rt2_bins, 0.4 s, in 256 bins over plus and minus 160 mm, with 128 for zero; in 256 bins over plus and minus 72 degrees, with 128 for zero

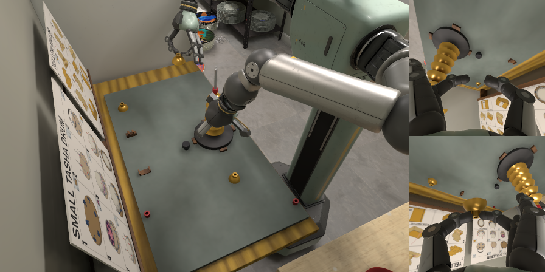R 516 -223 1147, 37 38 -85, -68 74 3, 10, tips 0 -16 129, 23 78 145, 0 12 131, -23 81 144. L 521 88 1083, 17 -42 -89, 89 45 -5, 25, tips 0 22 129, 23 -100 131, 0 -20 131, -23 -97 134. Base. Camera 731 629 1680, -23 -63 -74, -94 34 0

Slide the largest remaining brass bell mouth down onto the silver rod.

0 107 190 170 127 128 156 255 128 128 128 128 128 128 128 128 128 128 127 129 184 164 96 125 127 143 204 128 128 128 128 128 128 128 128 128 128 128 128 128 128 128
